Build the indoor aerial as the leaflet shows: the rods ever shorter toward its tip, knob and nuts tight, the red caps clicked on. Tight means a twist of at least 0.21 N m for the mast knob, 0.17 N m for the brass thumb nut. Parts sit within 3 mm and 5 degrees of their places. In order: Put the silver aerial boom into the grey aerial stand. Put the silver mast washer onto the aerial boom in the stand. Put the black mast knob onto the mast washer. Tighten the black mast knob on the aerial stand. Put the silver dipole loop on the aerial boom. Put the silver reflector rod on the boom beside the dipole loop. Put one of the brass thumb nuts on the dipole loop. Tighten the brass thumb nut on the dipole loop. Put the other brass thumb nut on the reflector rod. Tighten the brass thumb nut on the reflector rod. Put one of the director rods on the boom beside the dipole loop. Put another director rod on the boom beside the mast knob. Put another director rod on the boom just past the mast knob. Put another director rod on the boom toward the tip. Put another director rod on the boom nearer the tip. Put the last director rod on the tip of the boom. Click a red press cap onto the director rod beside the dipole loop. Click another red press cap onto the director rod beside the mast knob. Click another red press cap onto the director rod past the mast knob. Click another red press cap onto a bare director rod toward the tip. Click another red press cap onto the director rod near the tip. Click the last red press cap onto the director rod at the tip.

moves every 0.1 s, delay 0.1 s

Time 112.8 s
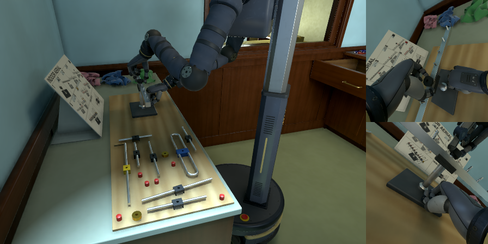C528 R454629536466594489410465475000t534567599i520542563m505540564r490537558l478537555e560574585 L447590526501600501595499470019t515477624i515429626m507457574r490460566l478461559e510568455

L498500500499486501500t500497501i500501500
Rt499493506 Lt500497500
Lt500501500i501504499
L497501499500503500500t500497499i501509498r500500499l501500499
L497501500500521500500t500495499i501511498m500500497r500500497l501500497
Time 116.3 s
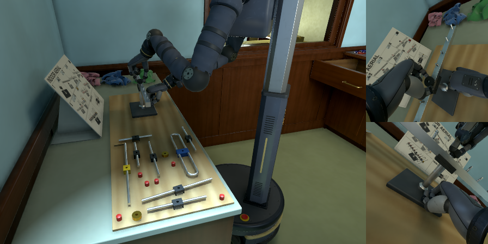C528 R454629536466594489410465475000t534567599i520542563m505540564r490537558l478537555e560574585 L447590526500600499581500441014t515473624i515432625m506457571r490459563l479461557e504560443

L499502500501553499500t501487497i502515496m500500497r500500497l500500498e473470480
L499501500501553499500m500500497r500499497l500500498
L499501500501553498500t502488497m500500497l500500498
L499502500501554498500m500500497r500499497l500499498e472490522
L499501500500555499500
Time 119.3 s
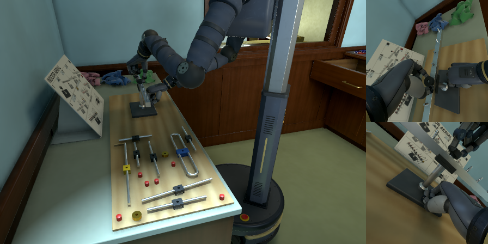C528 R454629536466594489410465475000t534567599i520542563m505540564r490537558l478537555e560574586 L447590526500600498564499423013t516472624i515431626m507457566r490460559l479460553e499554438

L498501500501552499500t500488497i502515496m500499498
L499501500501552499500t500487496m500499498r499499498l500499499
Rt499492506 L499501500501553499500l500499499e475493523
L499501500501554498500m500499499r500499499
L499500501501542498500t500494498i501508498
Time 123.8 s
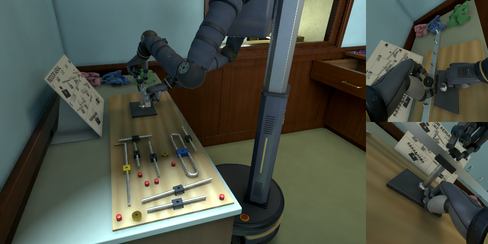C528 R454629536466594489410465475000t534567599i520542563m505540564r490537558l478537555e560574585 L447590526501600500588499452021t515478624i515427625m506457573r490460565l479461558e508565449

L498501501499465501500t500497500i500504500m500500501
Li500499500
L498502499499498500500t500497500i500499500
Lt500501500i500501500
Lt500497500i500506499m500500499r500500499l500500499
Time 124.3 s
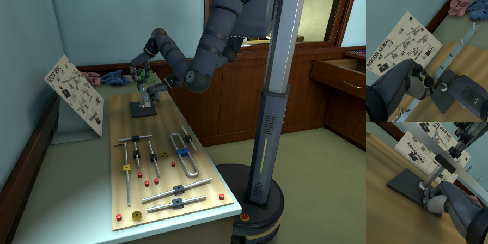C528 R454629536466594489410465475000t534567599i520542563m505540564r490537558l478537555e560574585 L447590526500600500600500491016t515474624i515429625m506456574r490460566l479461560e511570458

Lt500492498i501512497m500500497r500500497l500500498
Lt501486497i502516496m500500497l501500497
L498502500500514499500m500500497r500500497
L498502500500537499500i502515497m500500497r500500497l501499497
L498501500500551499500m500500497r500500497
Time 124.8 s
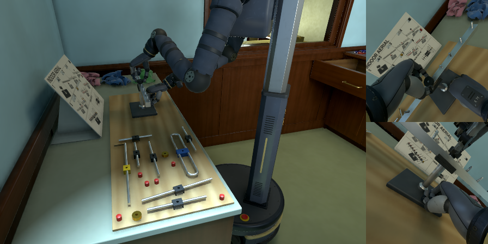C528 R454629536466593489410465475000t534567599i520542563m505540564r490537558l478537555e560574585 L447590526500600499594500466013t515472624i515432625m506456570r490460562l479461556e508566451

L499501500501554499500t501487496m500500497r500500497l500500498
L499502500501553499500m500500497r500500497l500500498
L499502500501552499500
L498502500501552499500i502515496m500500497r500499497l500499498e473477497
L498501500501552498500
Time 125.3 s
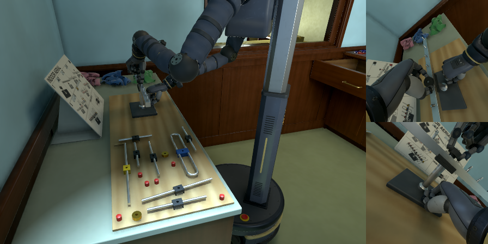C528 R454629536466593489410465475000t534567599i520542563m505540564r490537558l478537555e560574585 L447590526500600499521499402013t515472624i515433625m506456566r491460558l479460553e494549438

L498501500501553498500
L498501501501554499500t502487497m500499498r499499499l500499499
L499501500501544499500t501493498i501508498m500499499r500499500
L498502499500522499500t500499500i500501500m500500501r500500501l500500501
L498502498499498500500t499501500i500498500r500501500l500501501
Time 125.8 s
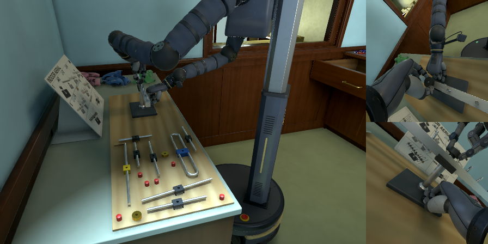C528 R454629536466593489410465475000t534567599i520542563m505540564r490537558l478537555e560574585 L447590526500600500446500416014t515473624i515433625m506455563r490458557l478459551e481545450

L498502498499474500500t499502500i500497500r500501500
L498502499500459500500t499503500i500496500
L497501499500455501500t500504500i500495500m500501502r500500502l501500501
L497501500500454501500t500504500m500501505r500500504l501502503e524507478
L498501501500454500500t501503500m500500506l501501505
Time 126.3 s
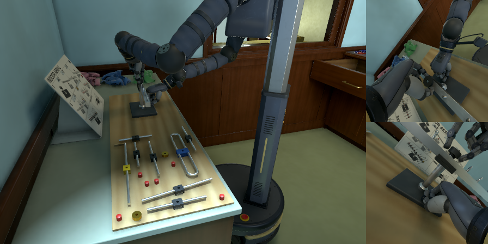C528 R454629536466594489410465475000t534567599i520542563m505540564r490537558l478537555e560574585 L447591525500600498502498400021t514477624i515427625m506457566r490459558l479460553e492548438

L498501501500455500500m500500506r499499504
Rt499492507 L498501500500455501500t500502500r500500504l500500503e523521505
L498501500500454501500i500501500m500500503r500500503
L497502500500454501500r500500502l500500502
L497502500499454501500t500496500i500505500r500501502
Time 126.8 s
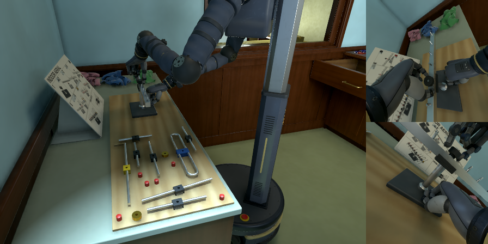C528 R454629536466593489410465475000t534567599i520542563m505540564r490537558l478537555e560574585 L447591525501600500583500444024t515480624i515426625m507457574r490459564l479461558e504559442

L498502500499454500500
L498501501499463500500i500505500
L498501501499482500500t500497500i500505500
Lt500497501i500501500
L498502499
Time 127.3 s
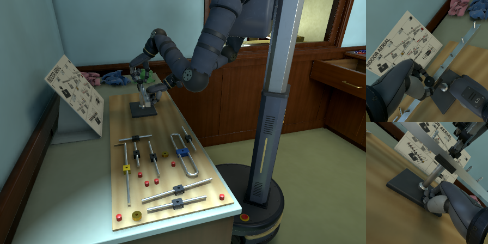C528 R454629536466593489410465475000t534567599i520542563m505540564r490537558l478537554e560574585 L447590526500600500600500492017t515475624i515430626m507457574r490460566l479461559e508568456

L498502499499510499500t500501500i500503499
L498502500499532499500t500496499i501508499m500500499r500499499
L498502500500549499500t500494498i501510498m500500497r500500497l500500497
L498502499501554499500t501493498i502510498l501500497
L499501500501553499500t501493498i502511497m500500497r500500497
